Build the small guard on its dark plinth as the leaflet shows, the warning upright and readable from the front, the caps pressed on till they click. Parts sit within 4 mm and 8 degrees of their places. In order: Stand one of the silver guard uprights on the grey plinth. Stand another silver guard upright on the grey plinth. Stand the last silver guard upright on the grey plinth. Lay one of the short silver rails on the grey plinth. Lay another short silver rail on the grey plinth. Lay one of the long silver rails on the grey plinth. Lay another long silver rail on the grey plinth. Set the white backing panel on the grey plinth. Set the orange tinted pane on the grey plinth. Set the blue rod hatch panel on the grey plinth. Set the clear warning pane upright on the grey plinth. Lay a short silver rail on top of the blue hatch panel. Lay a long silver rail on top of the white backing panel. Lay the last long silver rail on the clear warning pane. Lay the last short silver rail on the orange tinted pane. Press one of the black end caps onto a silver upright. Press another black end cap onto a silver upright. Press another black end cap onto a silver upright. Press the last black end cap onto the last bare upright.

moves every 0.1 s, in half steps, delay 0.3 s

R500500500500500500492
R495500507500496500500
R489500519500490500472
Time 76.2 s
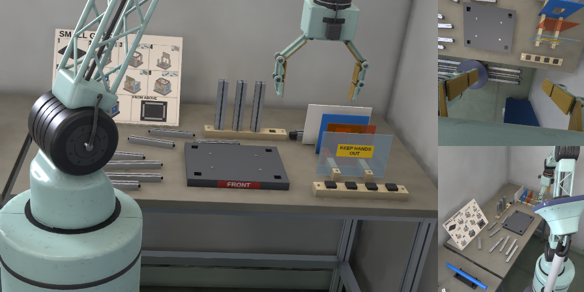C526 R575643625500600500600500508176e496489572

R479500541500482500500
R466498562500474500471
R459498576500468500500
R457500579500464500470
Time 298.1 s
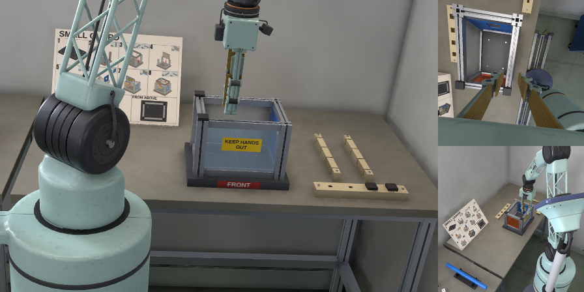C526 R525659644499600501509501400044e478485581

R609510501
R610512499
R610514499
R609518498
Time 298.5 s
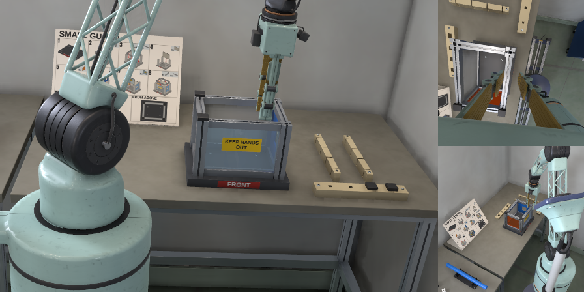C526 R549661644498600500509500400047e492490585

R606524499
R605534500
R603542499
R599548498
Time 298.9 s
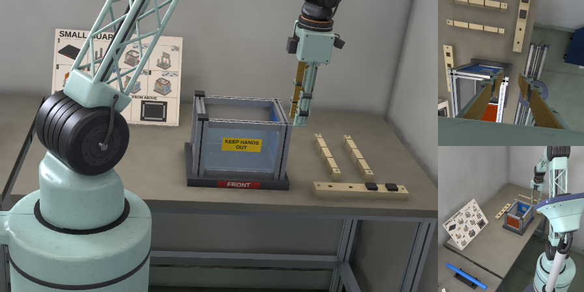C526 R572664644498600500509500400047e507497588

R596554499
R595558500
R595558500
R595556500
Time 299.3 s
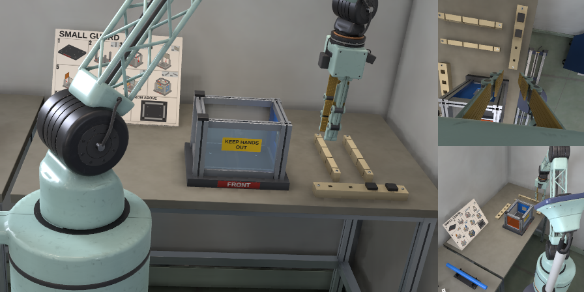C526 R594673644498600499509500400047e523507592

R595558500
R588556500
R579552499
R556548500
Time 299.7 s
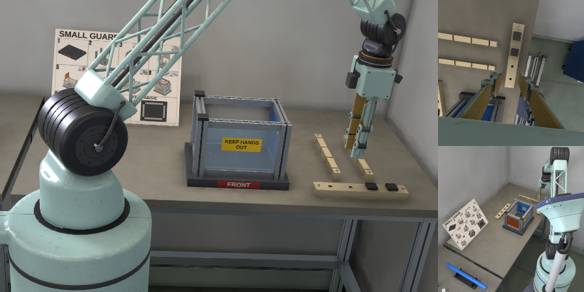C526 R614685644498600499509499400047e540520596

R533542501
R513530502
R504518501
hold
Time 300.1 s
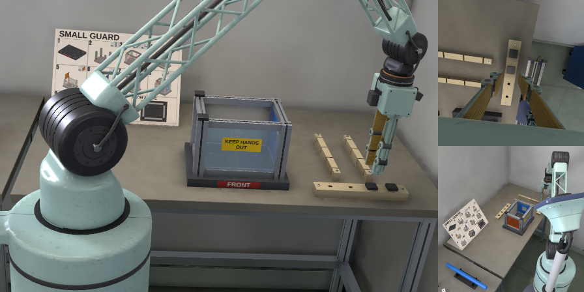C526 R629695644498600499509499400047e552533598

hold
R499500502
hold
R500504500500500500497
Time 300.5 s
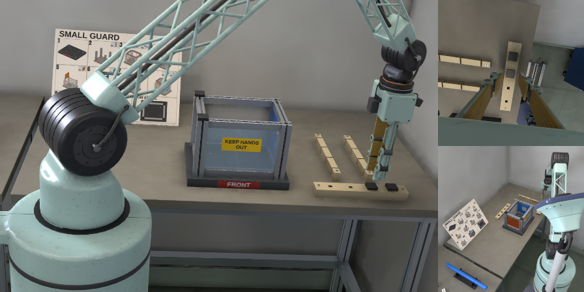C526 R630699644500600500509500400047e554536599

R498516499
R497532500
R499540502
R500540500
